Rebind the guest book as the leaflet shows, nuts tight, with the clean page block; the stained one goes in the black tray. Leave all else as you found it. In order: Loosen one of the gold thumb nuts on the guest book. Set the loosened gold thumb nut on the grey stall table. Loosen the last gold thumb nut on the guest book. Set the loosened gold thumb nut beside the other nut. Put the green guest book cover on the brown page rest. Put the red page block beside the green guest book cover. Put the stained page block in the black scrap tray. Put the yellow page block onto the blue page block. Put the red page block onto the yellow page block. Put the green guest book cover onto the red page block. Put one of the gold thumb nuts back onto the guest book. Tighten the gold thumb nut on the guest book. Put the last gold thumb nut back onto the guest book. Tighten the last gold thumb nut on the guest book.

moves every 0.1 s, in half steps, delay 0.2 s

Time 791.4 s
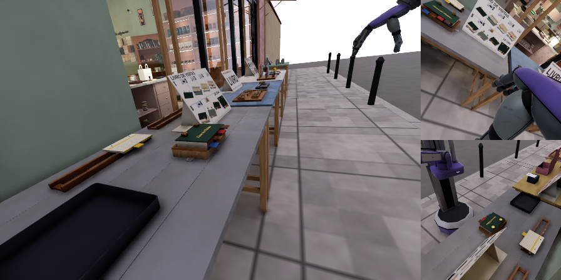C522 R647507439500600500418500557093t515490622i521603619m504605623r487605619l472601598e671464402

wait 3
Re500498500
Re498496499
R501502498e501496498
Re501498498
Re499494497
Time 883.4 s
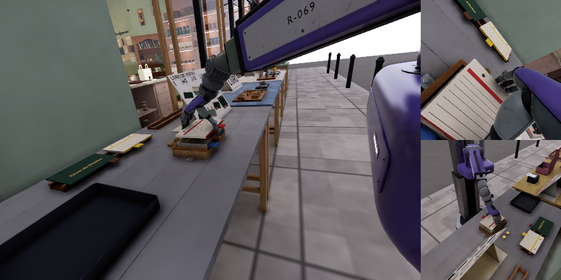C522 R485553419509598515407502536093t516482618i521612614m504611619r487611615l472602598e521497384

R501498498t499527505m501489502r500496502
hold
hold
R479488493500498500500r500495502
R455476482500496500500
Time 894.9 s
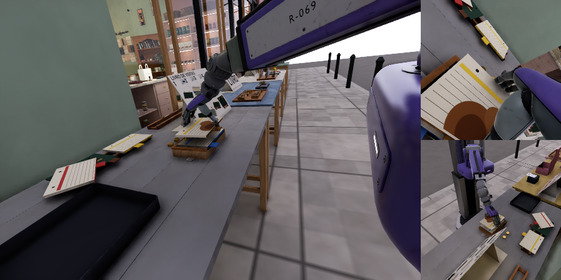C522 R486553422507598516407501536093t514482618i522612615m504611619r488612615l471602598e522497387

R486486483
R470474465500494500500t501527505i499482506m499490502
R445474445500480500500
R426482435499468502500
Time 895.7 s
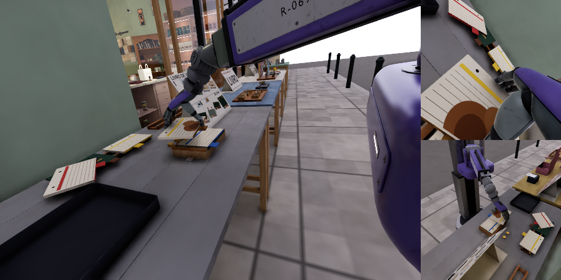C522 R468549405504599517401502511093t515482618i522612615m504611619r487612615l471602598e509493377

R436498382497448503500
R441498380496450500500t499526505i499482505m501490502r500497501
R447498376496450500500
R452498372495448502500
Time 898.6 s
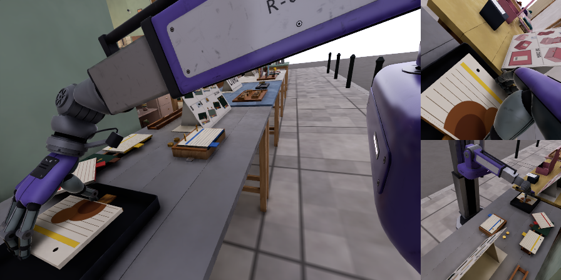C522 R425564319487599505462500407093t515481618i521612615m504611619r487611616l471602598e462508336

R502528501
Rt498524505i500485505m500490502
R504502502
hold
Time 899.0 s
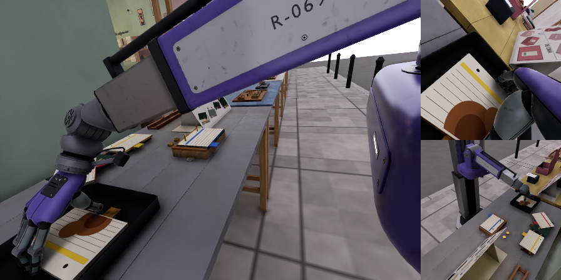C522 R425572318486599506463500407093t515481618i521611615m504611619r487610616l471602598e462513335

R502500501
Rt500519505i500489504m500492502r500495502
Rt500506502i500497502m500497501r500498501
Rt500499500i500501500m500501500r500501500
Rt500499499i500500499m500501499r500501499l500501499
Rt497499499i500500499r500501499l500502499
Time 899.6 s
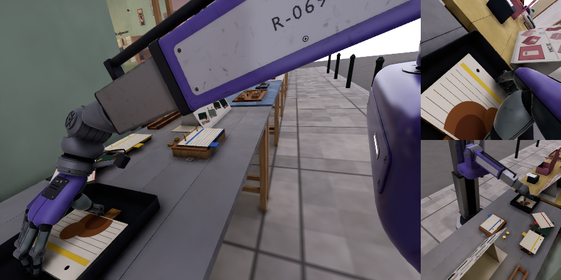C522 R425572318486599506463500407093t514481618i521613615m504612619r487611615l471602598e462513335

Rt498499499i500500499m500501499r500501499
Rt499497498i500503498m500503498r500503498l500503498
Rt500494497i500506496m500507495r500508495l500507495
Rt502493495i500508494m500509493r500510493l500511491
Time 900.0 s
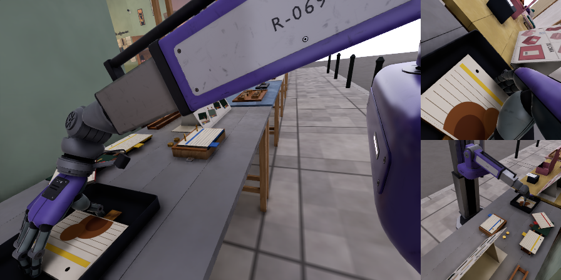C522 R425572318486599506463500407093t513478616i521613613m504613618r487613614l471604597e462514335

Rt502496497r500509494
Ri500503497l500506495
Rt501501499r501501499l499504496
Rr501499501
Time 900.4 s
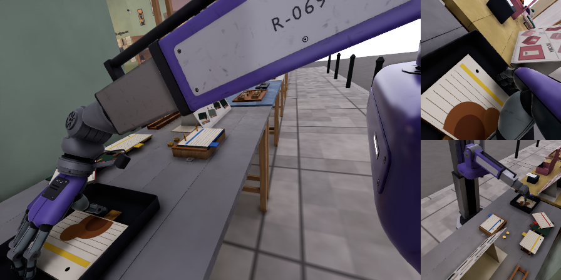C522 R425572318486599506463500407093t514471612i522621608m504622611r487623607l471614589e462514335

R502496501
R502492501
R502470501
R502446501
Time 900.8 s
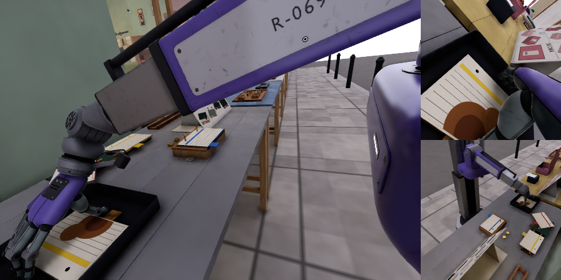C522 R425571318486599506463500407093t515472611i522621607m504623611r488623608l470617586e462513335

R502424501
R500416509499502502500
R494430543499516502500
R488454582500530500500
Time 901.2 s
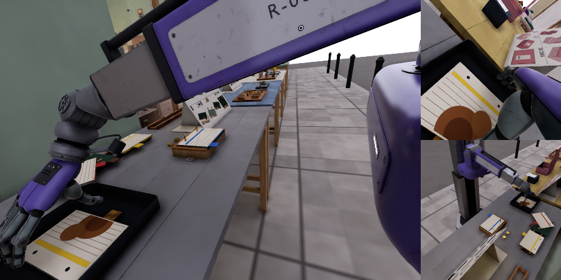C522 R425559319486599506463500407093t515472611i522621607m504623611r488623608l470617586e463501336

R482478610500540500500
R479494622500546500500
R479498628501548498500
R480498629503548499500
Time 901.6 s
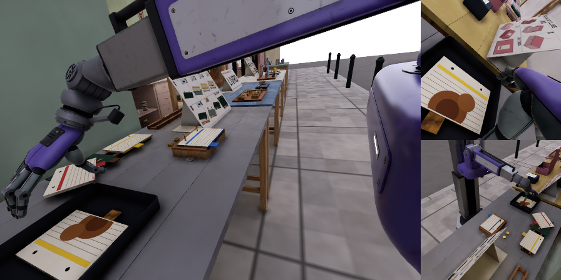C522 R422551337487599508443500418093t515472611i522622607m504623611r488623608l470617586e464496349

R481500627502548501500
R479500628502548501500
R479498628504548500500
R479498628504550500500
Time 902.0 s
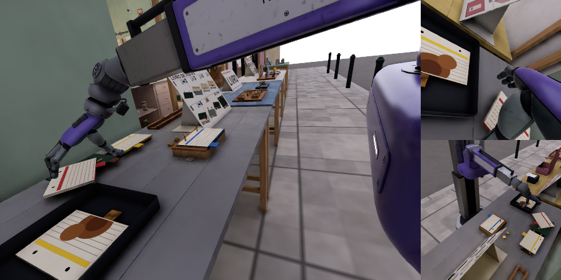C522 R418551364492599512418500443093t515472611i522622607m504623611r488623608l470617586e463497366

R479498626502548501500
R480498631502548501500
R479500628502548501500
R478500626502548501500
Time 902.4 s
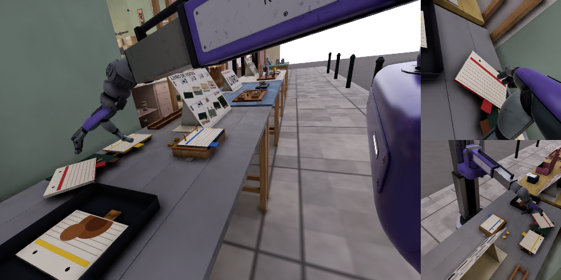C522 R413551391498599514403501476093t515472611i522622607m504623611r488623608l470617586e460496382

R479498628503548499500
R479500626503548499500
R480510620504546502500
R483522608504542502500
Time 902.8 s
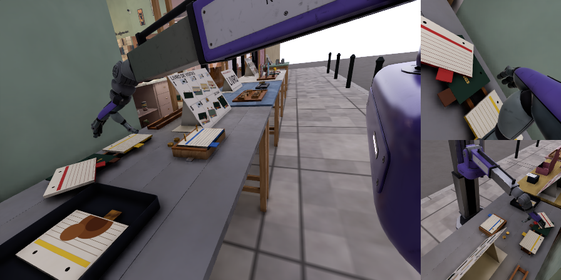C522 R408551419504599514401502511093t515472611i522622607m504623611r488623608l470617586e453497399

R489538574503528499500
R495546535503512499500
R500532509
hold
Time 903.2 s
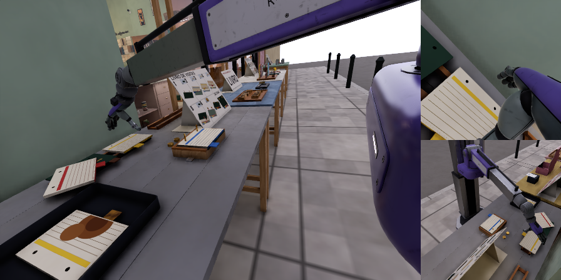C522 R405557438508599513407503535093t515472611i522622607m504623611r488623608l470617586e447503409

hold
hold
hold
hold
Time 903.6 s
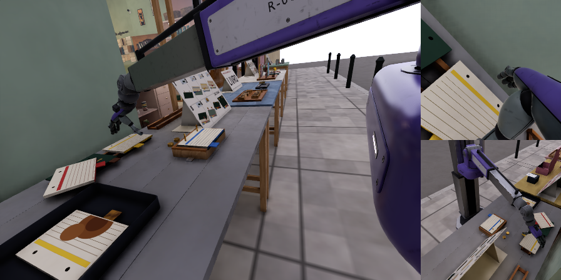C522 R405560438508599514407502536093t515472611i522622607m504623611r488623608l470617586e448505409

R501498498
hold
R501498498
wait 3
R503514499
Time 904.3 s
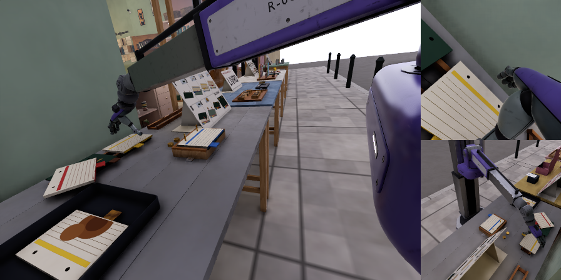C522 R405560438508599514407502536093t515472611i522622607m504623611r488623608l470617586e447505408

R504532500
R505540498
R505536498
R503520499
